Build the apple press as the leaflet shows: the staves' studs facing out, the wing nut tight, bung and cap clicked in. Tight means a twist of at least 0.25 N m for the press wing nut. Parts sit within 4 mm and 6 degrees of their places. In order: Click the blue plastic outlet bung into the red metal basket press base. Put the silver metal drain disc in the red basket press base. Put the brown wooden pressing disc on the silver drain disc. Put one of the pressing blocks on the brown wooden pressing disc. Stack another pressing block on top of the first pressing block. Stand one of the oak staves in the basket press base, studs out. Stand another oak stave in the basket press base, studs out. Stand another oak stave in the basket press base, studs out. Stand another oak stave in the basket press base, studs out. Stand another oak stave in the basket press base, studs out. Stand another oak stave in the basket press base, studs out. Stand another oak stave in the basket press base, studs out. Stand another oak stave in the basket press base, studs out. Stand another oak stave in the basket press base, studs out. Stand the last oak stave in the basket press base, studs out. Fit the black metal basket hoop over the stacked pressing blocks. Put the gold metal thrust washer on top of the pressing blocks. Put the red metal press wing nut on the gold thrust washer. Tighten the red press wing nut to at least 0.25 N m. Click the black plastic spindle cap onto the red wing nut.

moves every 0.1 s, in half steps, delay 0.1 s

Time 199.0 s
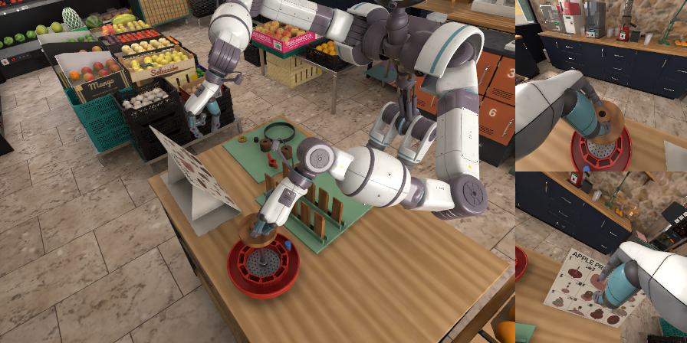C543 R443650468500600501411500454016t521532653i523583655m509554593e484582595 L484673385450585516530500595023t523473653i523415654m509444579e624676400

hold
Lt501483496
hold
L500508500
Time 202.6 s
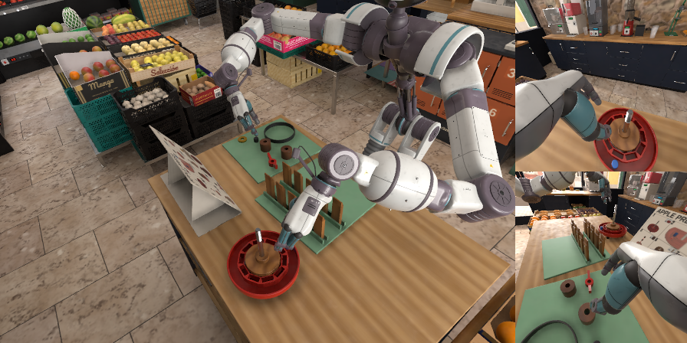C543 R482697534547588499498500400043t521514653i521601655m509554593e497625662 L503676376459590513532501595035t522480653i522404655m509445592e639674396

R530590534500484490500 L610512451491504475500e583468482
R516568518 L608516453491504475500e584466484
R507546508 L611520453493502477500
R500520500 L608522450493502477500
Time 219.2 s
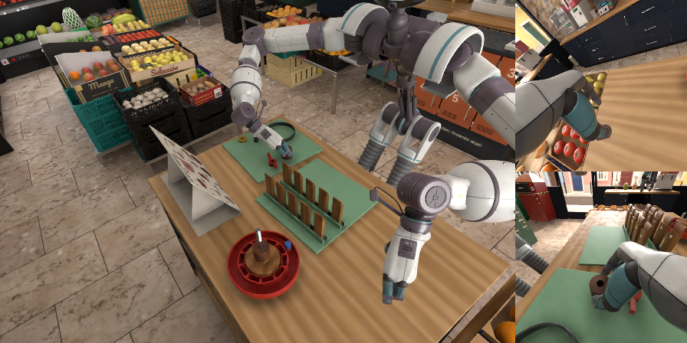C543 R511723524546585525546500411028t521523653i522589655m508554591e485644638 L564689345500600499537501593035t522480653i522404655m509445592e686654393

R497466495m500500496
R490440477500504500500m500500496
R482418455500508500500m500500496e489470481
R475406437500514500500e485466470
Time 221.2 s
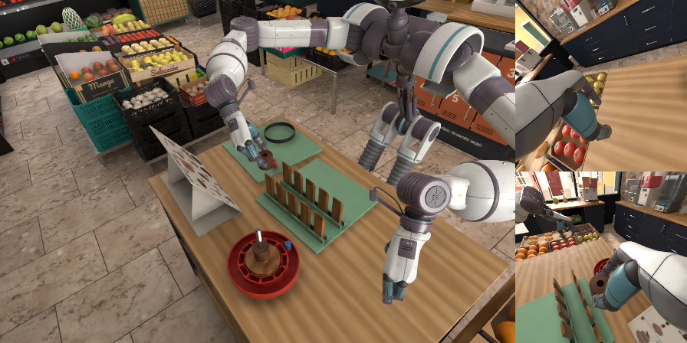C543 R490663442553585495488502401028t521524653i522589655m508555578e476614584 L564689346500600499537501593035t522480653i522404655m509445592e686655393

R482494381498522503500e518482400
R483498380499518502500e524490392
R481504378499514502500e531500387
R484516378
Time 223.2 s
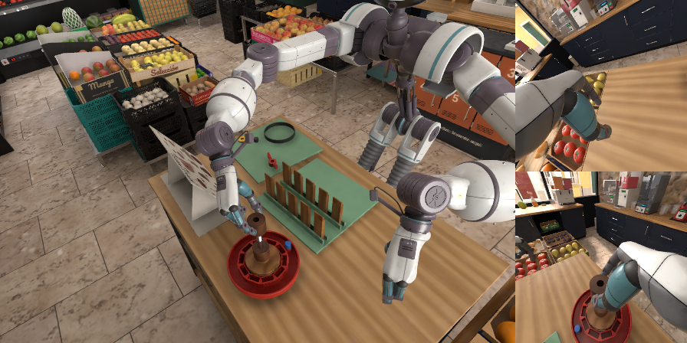C543 R483671385550585485470500404028t521524653i522589655m508555578e493622529 L564689345500600499537501593035t522480653i522404655m509445592e686655393

R502510501
R500510500
R500508500
hold
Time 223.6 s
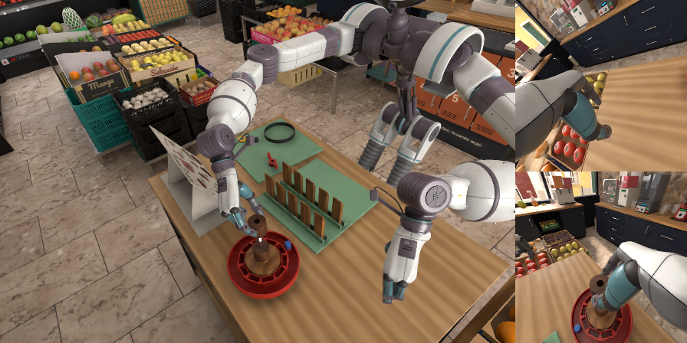C543 R484673385550586485470501404028t521524653i522589655m508555578e493623529 L564689345500600499537501593035t522480653i522404655m509445592e686655393

R500500500
hold
R500502500
R500516500
R500534500
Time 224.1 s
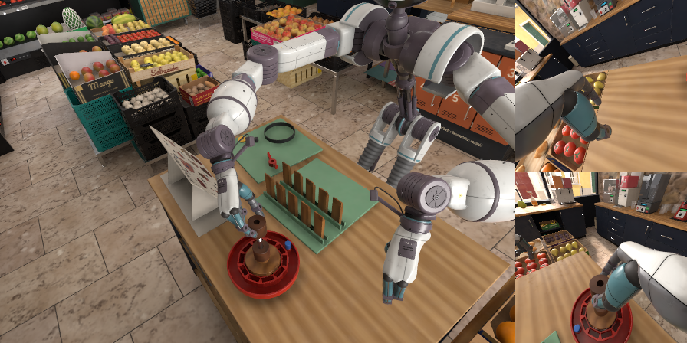C543 R484673385550585485470501404028t521524653i522589655m508555578e493623529 L564689345500600499537501593035t522480653i522404655m509445592e686654393

R500556500e500526503
R498568499499502502500e499532502
R500568500e500534500
R499556502e502532501
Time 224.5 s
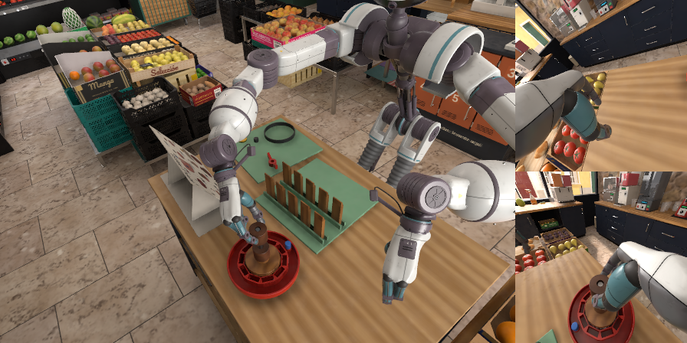C543 R484684385549586485470500405028t521524653i522589655m508555578e493628529 L564689345500600499537501593035t522480653i522404655m509445592e686655393

R499536502e501520498
R500526500e501514498
hold
R500502500
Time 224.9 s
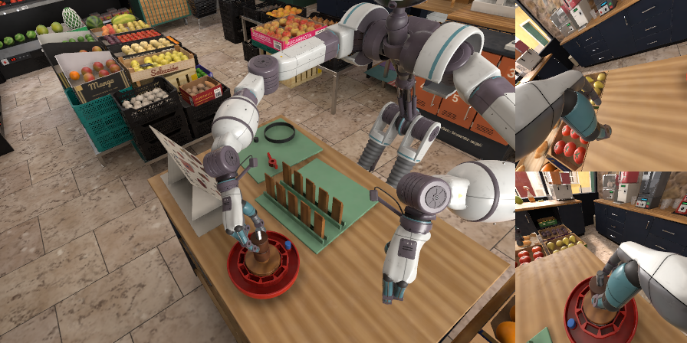C543 R483693386549586484470500405028t521524653i522589655m508555578e493633528 L564689345500600499537501593035t522480653i522404655m509445592e686654393

hold
hold
R500500500t501511498i501489498 L494496513500502500500t500498500i500502500
R500498500t500504500i500496500 L490490533t499495500i500505500
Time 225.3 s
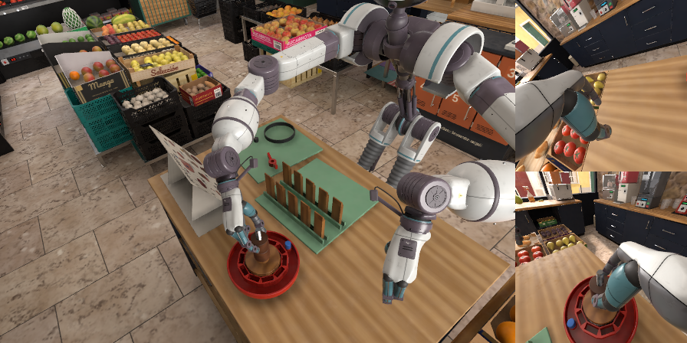C543 R483693386549586484470500405028t521524653i522589655m508555578e493633528 L564689345500600499537501593035t522480653i522404655m509445592e686655393

Rt500499500i500501500 L482486568500508500500t500492500i501508500
R500494500 L477484594497514500500t500489500i501510500
R500478500t500499500 L472486613497520500500t500489500i501511500
R500458500t500499500i500501500 L470490619499522502500t500499500i500502500
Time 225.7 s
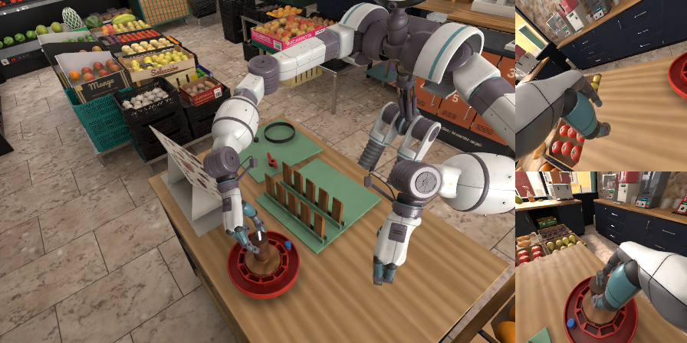C543 R483693386549586484470500405030t521522654i522591655m508555578e493633529 L560687358499600498542502591024t522473653i522411655m509445592e686655393

R500432503t500497500i499503500 L464496620500522500500t500494499i501507499m500500498
R503416512500498500500t500494500i499508500m500499504e489448517 L458500617500522500500t499500500i500501500m500500501e461520497
R507414543500490503500t501492500i500510500m500499507e475442544 L448504614499522502500t500499500i500501500e448526498
R513426577500480503500t500495500i500507500m500501509e464452571 L442506612499524502500t500495499i500504499m500501500e437534499
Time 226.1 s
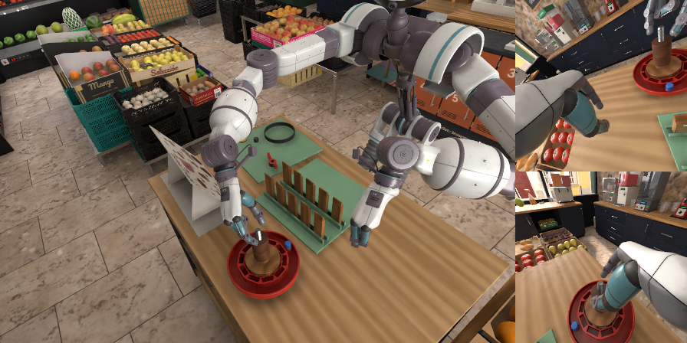C543 R484680386549586484470500405034t521520654i521594655m508555579e492626531 L553686382498600497556504583014t521466653i523419654m509445592e681659393

R519446604501462506500m500500508e462476577 L435512609500524500500t500499500i500500501m499500500e425544502
R524460615501448508500m500500507 L431512601500522500500t500498500i500501500e418544504
R527476618501438511500m500499505 L433516585499516502500t501493499i501506499m500500498e418540507
R531490619501434511500 L442520564499510502500t500499500i500502500m500500501e427534509
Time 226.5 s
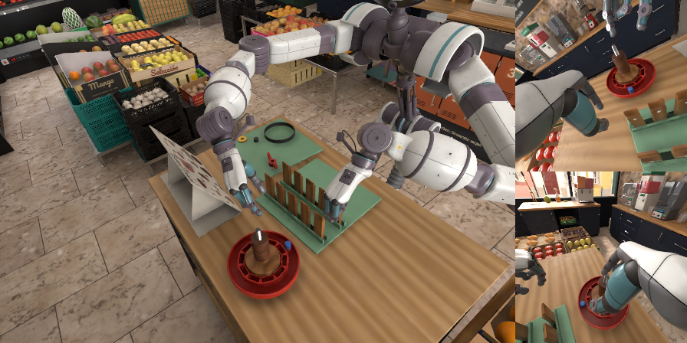C543 R487668406546588495493498400043t521515654i521601655m508555589e485619546 L540687404497600496569505573012t521465653i523419655m508446592e666667393

R533500620501432511500m500500502 L466524534t500501500i500499500m500500501
R531506622500430510500 L489524511i499496501
R532516624498430509500e486518550 L500518500
R532522624495432509500e485516554
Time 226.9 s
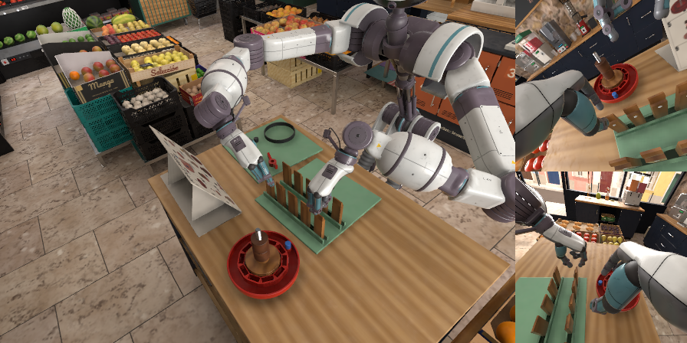C543 R492667432535593514539499408043t521514654i521601655m508554593e480622558 L532692413496600496572506569010t521464653i523420654m508446593e657672394

R529526625495432509500e488516554
R527532623494432508500e489522553
R526536622493432505500e491520554
R525542624493432505500e491524557
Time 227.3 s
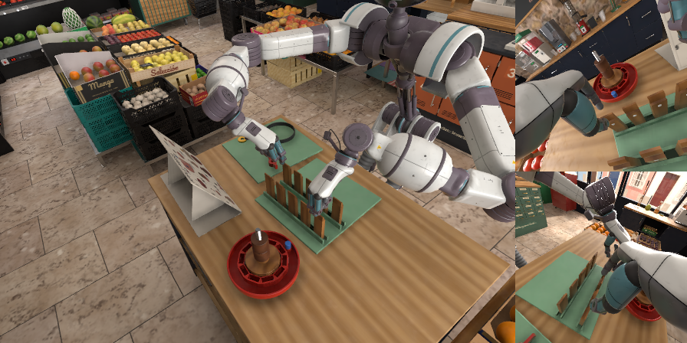C543 R497671458519596521577499436043t521514654i521601655m508554593e477625571 L532693413496600496572506569012t521464653i523419655m508446593e657672394

R525542624492432504500e492524562
R522542624490432503500e495524565
R522546624492432501500e498526564
R519546622492434501500e500524568
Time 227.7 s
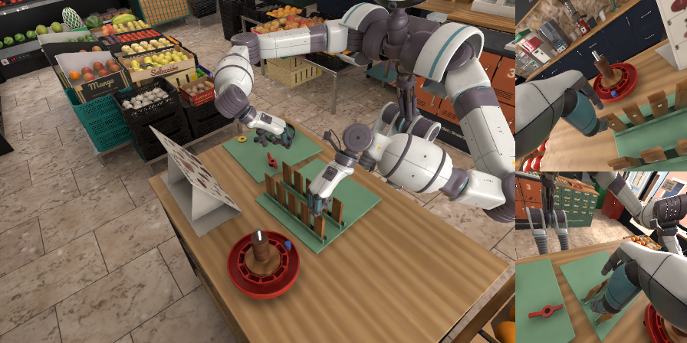C543 R501680483505598519598499479043t521514654i521601655m508554593e475630585 L532693413496600496572506569012t521464653i523419655m508446593e657673394

R517550623491434498500e501526572
R515552624491432495500e505526575
R513552622491432495500e508524577
R513554622491434495500e512526578
